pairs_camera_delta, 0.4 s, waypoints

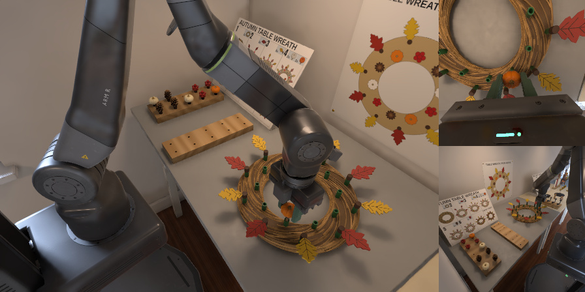R 162 148 611, 6 72 69, 51 57 -64, 35. Base. Camera 618, -3 -74 -67

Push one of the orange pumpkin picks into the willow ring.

position x=+0 y=+7 z=+6 rotation rx=+0.2 ry=+0.1 rz=+0.0 grip=-35 | base forward=+0 left=+0 turn_left=+0.0
